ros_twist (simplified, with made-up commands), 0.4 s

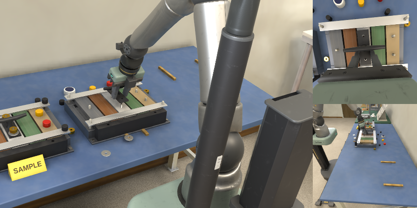R 543 -10 879, 33 0 -94, 0 -100 0, 34. Base. Camera -492 622 1592, 68 -52 -52, -55 -83 11

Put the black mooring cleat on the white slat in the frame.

twist: {linear: {x: -0.001, y: -0.001, z: -0.015}, angular: {x: 0.01, y: -0.02, z: -0.02}}
gripper: {position: 0.021}
cmd_vel: {linear: {x: 0.000, y: 0.000}, angular: {z: 0.000}}
